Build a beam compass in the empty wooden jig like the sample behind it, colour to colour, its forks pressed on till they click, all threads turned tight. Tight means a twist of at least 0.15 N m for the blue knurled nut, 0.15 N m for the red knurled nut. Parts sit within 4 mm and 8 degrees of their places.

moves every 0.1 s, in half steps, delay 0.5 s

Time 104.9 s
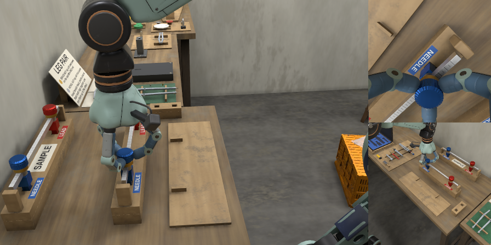C531 R474598380500600500401500485025t500479632i517510632m483510632e554505394

R500500500500616500500
R500500500500616502500
R500500500502618502500i493495495m508495495
R500498500500616500500
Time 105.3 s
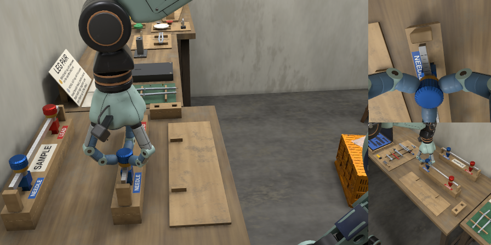C531 R474598380500600500427500568025t500479632i517510632m483510632e554505394

R500498500500620500500
R500500500500620502500
R500500500500608502500t500504498i494497497m506496497
R502498500500566500500t500501499i498499499m502499499
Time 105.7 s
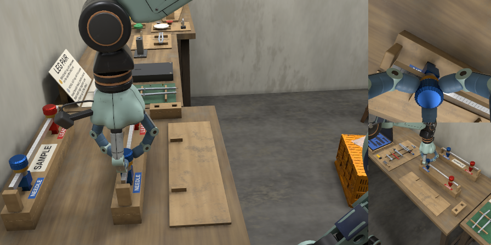C531 R474599380500600500507500600025t500479632i517510632m483510632e554505394

R500498500500512500500t500499500i501501500m499501500
R500500500500454500500t500497500i503502500m497502500
R500500500500408500500t500496500i503502500m497502500
R500500500500388498500
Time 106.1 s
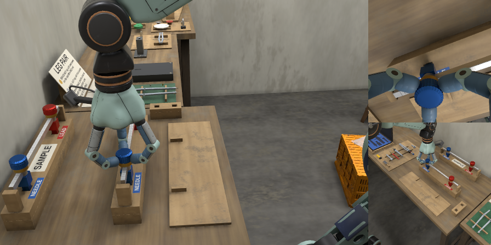C531 R474599380500600500582500557025t500479632i518509632m483509632e554505394

R500500500500382498500t500499500i502501500m498501500
R500500500500380500500i501501500m498501500
R500500500500382500500i501501500
R500500500500382498500m499501500
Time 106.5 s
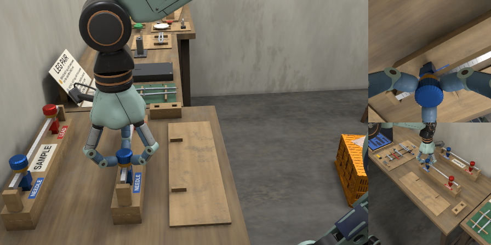C531 R474598380500600500578500562030t500476632i520510632m481511632e554505394

R500500500500382498500t500500501
R500500500500382500500i500501500
R500500500500382500500
R500500500500382498500
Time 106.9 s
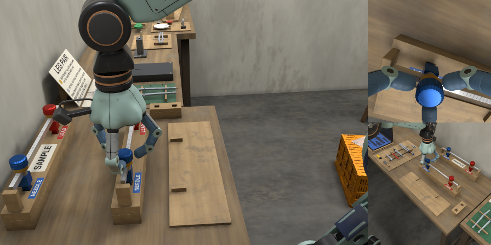C531 R474598380500600500501500600035t500475632i522512632m478512632e554505394

R500500500500382498500
R500500500500384498500
R500500500500382498500
R500500500500382498500
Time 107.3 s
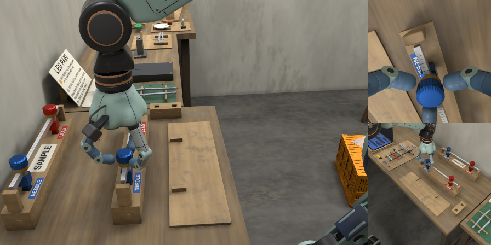C531 R474598380500600500423500563036t500474633i522513632m478513632e554505394

R500500500500382500500
R500500500500382500500
R500500500500382498500
R500500500500384498500
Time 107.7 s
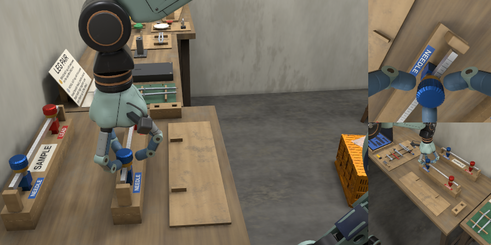C531 R474598380500600500402500479036t500474633i522513632m478513632e554505394

R500500500500384498500
R500500500500384500500
R500500500500384500500
R500500500500384498500
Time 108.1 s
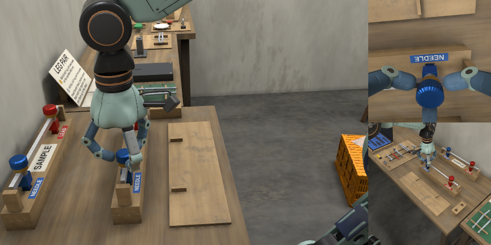C531 R474598380500600500457500410036t500474633i522513632m478513632e554505394

R500500500500384498500
R500500500500384500500
R500500500500392500500
R500500500500432500500
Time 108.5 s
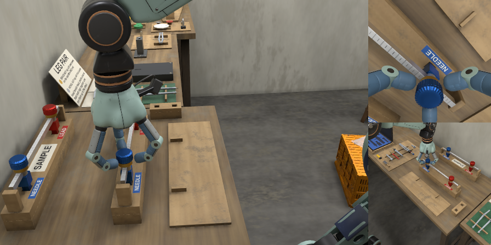C531 R474598380500600500543500410036t500474633i522513632m478513632e554505394

R500500500500476500500
hold
hold
R500500500500502500500t500505500i496498500m504498500
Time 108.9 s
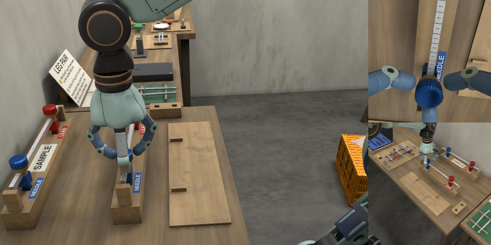C531 R474598380500600500597500476036t500474633i522513632m478513632e554505394

R500500498500510500500
R500500498500550500500i496498500m504498500
R500500500500592500500t500503500i496497500m504498500
R500500500500612500500t500499500i499499500m501499500
R500502500500618502500t500503497i494497496m506496496
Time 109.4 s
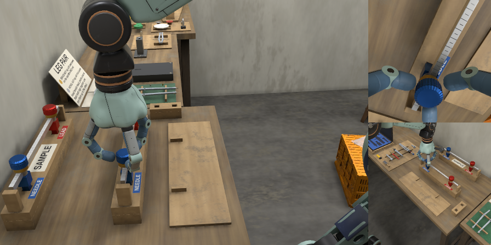C531 R474598380500600500600500496036t500474633i522513632m478513632e554505394

R500502500500618502500t500508494i488494492m511493492
R500500500500618500500t500511493i485492489m514491489
R500498500500618500500i486493491
R500498500500618502500m513492491
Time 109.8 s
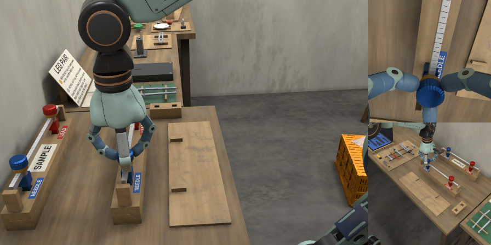C531 R474598379500600500592500460027t500479633i519511633m481511633e554505394

R500500500500616502500
R500500500500616500500
R500500500500616500500
R500500500500616500500
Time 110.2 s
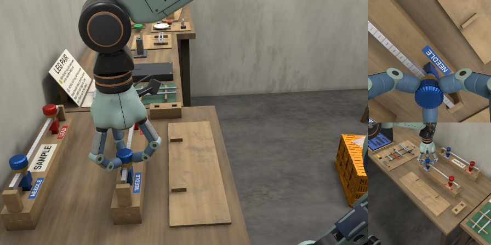C531 R474599379500600500526500403024t500480631i517509631m483510631e554505394

R502498500500618502500
R500500500500616502500
R500500500500620500500
R500498500500616500500m512491492
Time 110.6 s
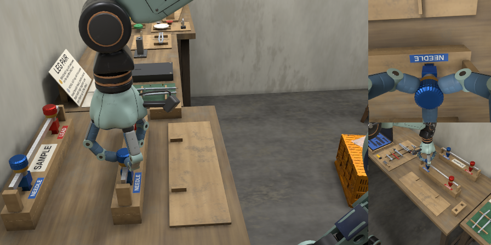C531 R474599379500600500440500420023t500480631i517509631m483510631e554505394

R500498500500618502500
R502500500500616502500
R502500500500616500500
R500498500500616500500
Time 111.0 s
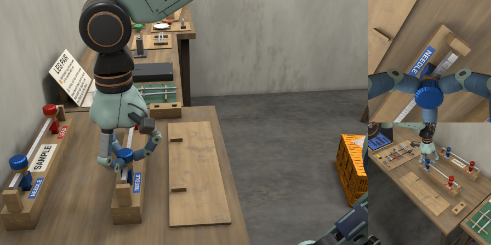C531 R474599379500600500400500497023t500480631i517509631m483510631e554505394

R500498500500618502500
R500500500500618502500
R500500500500620500500
R500500500500620500500
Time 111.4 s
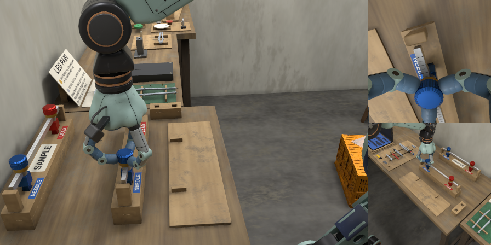C531 R474599379500600500435500576023t500480631i516509631m483509631e554505394

R500500500502616500500
R500498500502608500500t500507496i491494494m510493493
R500498500500564502500t500503499i497498498m504498498
R502500500500514502500t500499500i501501500m499500500
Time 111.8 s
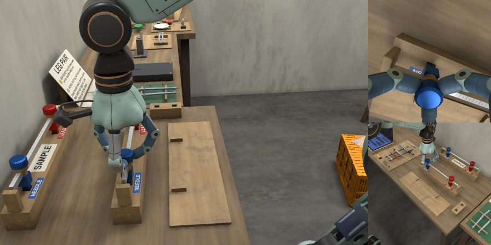C531 R474599380500600500518500598023t500480631i516510631m483509631e554505394

R502500500500456500500t500497500i502502500m497501500
R500498500500412498500t500496500i503502500m497502500
R498500500500392498500
R500500500500388500500
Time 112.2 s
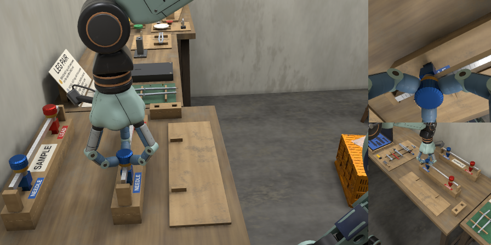C531 R474599380501600500587499550024t500480631i516509631m483509631e554505394

R500500500500388500500i502501500m499501500
R500500500500388498500t500499500m499501500
R500500500500388498500i502501501
R500500500500388498500m499501501
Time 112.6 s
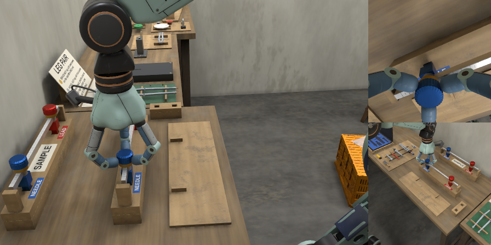C531 R474599380500600500572500569030t500476632i519511631m480511632e554505394

R500500500500388500500t500500501
R500500500498390500500
R500500500500386498500
R500500500500386498500
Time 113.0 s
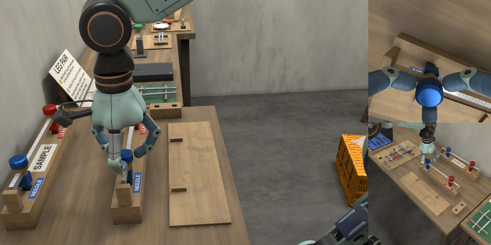C531 R474599380500600500495500600034t500475632i521512631m479512632e554505394

R500500500500388498500
R500500500500386500500
R500500500500388500500
R500500500500386498500
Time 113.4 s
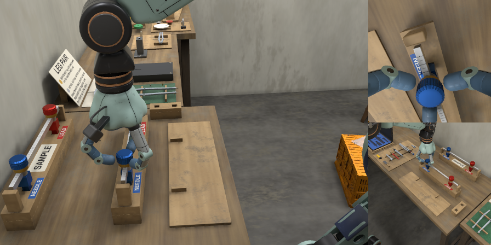C531 R474599379500600500422500562036t500474633i522513632m478513633e554505394

R500500500500390498500
R500500500500388500500
R500500500500386500500
R500500500500396498500t500505500i496498500m504497500
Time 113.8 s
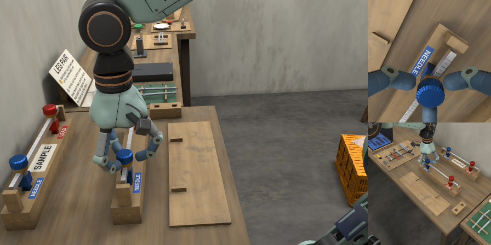C531 R474599380500600500402500482036t500474633i522513632m478513633e554505394

R500500500500436498500
R500500500500488500500t500505500i496498500m505497500
R500500500500540502500t500503500i496498500m505497500
R500500500500582500500t500498499i500499500m501500499
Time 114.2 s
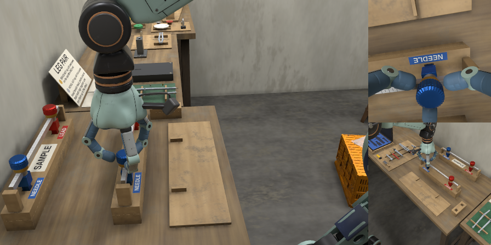C531 R474599380500600500450500413036t500474633i522513632m478513633e554505394

R500500500500600500500t500503497i494497496m506496495
R500502500500602500500t500508494i488494492m512493491
R500500500500606500500t500512493i484492489m515490489
R500498500500604502500t500510494
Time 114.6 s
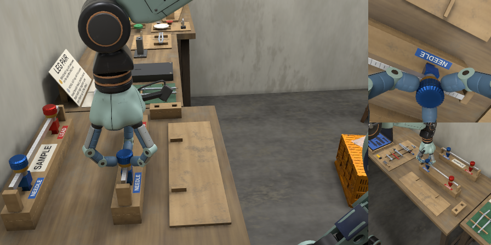C531 R474599380500600500495500400028t500479633i519511632m481511633e554505394

R500498500502604502500i486493491
R500500500500604500500
R500500500500604500500
R502498500500604500500
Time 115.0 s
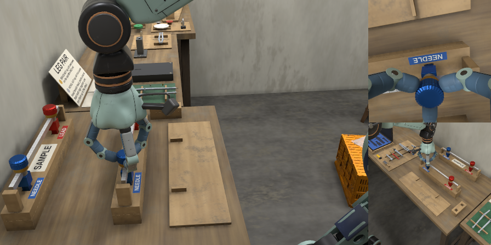C531 R474599379500600500432500427025t500479632i518510632m483510632e554505394

R502498500500604502500
R500498500500606502500
R500498500500602500500
R500498498500602500500
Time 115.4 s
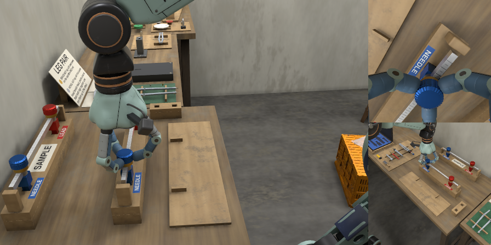C531 R474599380500600500400500497024t500480631i517509631m483509632e554505394

R500498498500604502500t500508496i488494493m512492492
R502498500502604502500t500506497i490495494m510492493
R502498500502592500500t500508496i488495493m512491492
R500500498500580500500t500509495i485494491m512489491
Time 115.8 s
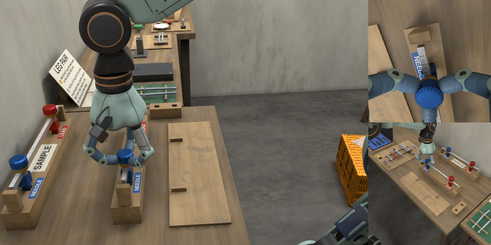C531 R474599380500600500429500570024t500480631i517509631m483510632e554505394

R500500498500574502500t500510494i484496490m513487489
R502500498500568502500t500509495
R500498500500544500500i483499490m512486489
R500498500
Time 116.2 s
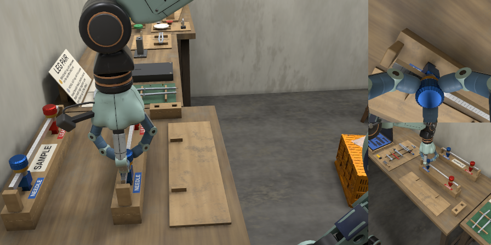C531 R474599380500600500498500600024t500480632i518508632m484511632e554505394

hold
Ri482499491m510485490
hold
R500500500500502500500
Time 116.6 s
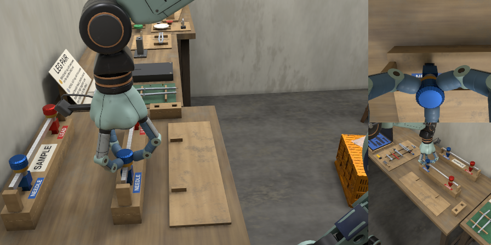C531 R474599380500600500552500585023t500481631i519506631m485512632e554505394

R500500500500498500500t500505498i491498496m506493496
R500498500500488500500t500501500i500499500m501500500
R500498500500482500500t500498500i502500500m499502500
R500500500500484500500t500496499i503502499m497502499
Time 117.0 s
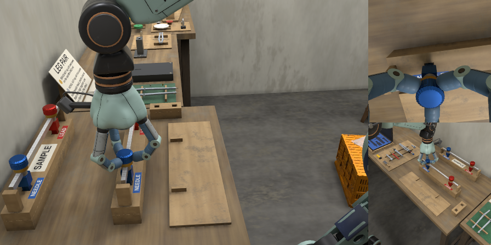C531 R474599380500600500557500582023t500481631i519506631m485512632e554505394

R500492500500490500500t500493500i505504499m493503499
R500474500t500493500i505506500m493502500
R506454499t500492501i508508504m490504503
R516438502500502500500t500491506i509508508m489505508
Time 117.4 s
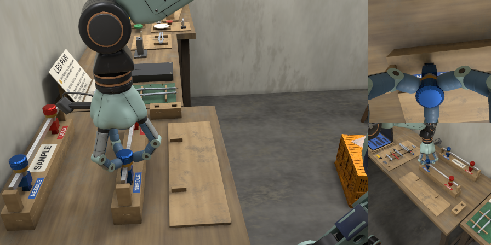C531 R474599380500600500554500584025t500480632i520507632m484512633e554505394

R535430503500506500500t500492507m491504507
R555432503500508500500
R575438504500508500500t500498502m498500501
R590446506500510498500
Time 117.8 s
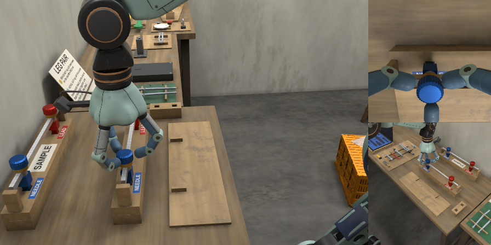C531 R474596379500600500546500589037t500473632i524511631m478515632e554504394

R590458506502510498500
R583468505502510498500
R565480503500508498500t500499500
R541492502500506498500
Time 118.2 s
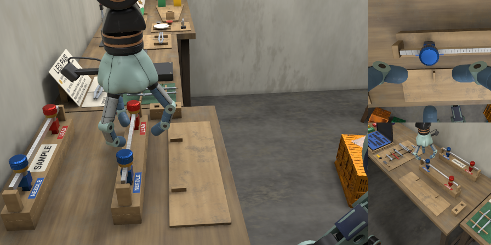C531 R482582380500600500550500587059t500463639i533518639m468519639e563493395

R520500501
hold
R502500500
hold
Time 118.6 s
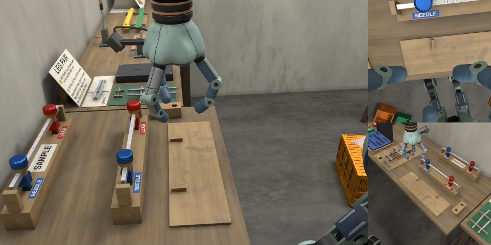C531 R501572381499600500556500583060t500463639i533518639m467519640e580479398

hold
hold
hold
hold
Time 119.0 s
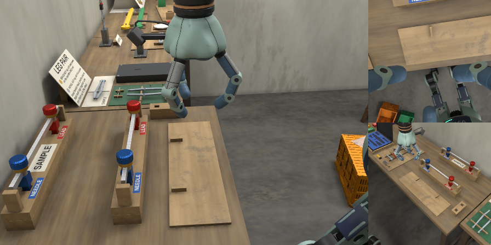C531 R507571381500600500558500582060t500462639i533518639m467519640e585476399

hold
hold
hold
hold
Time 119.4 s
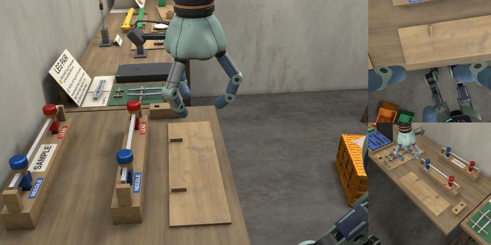C531 R507571381500600500558500582060t500462639i533518639m467519640e585476399

hold
hold
hold
hold
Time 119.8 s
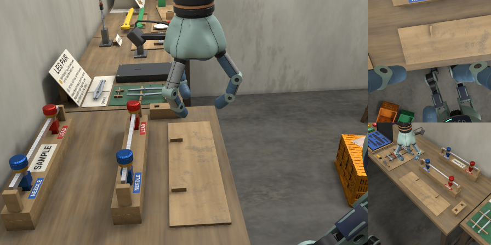C531 R507571381500600500558500582060t500462639i533518639m467519640e585476399

done
